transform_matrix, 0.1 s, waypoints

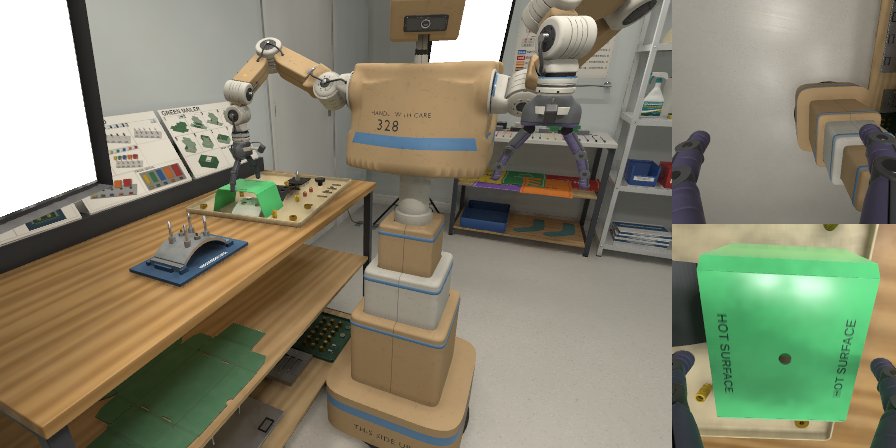R 135 -575 106, 0 0 -100, 99 11 0, 126, tips 0 -84 140, 0 83 141. L 388 331 286, 0 0 -100, 0 -100 0, 126, tips 0 75 146, 0 -74 147. Base. Camera 1183 302 485, -83 -41 -38, -44 90 -2
right matrix: -0.115 0.993 0.001 0.135 0.993 0.115 0.005 -0.575 0.004 0.001 -1.000 0.106; gripper: 0.126; thumb: 0.000 -0.084 0.140; index: 0.000 0.083 0.141
left matrix: 1.000 0.001 -0.002 0.388 0.001 -1.000 0.000 0.331 -0.002 0.000 -1.000 0.286; gripper: 0.126; thumb: 0.000 0.075 0.146; index: 0.000 -0.074 0.147
base: 0.000 0.000 0.000

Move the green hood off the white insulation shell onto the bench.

right matrix: -0.120 0.993 -0.003 0.135 0.993 0.120 0.008 -0.575 0.008 -0.002 -1.000 0.087; thumb: 0.000 -0.083 0.141; index: 0.000 0.082 0.142
left matrix: 1.000 0.001 -0.001 0.388 0.001 -1.000 -0.001 0.332 -0.001 0.001 -1.000 0.286
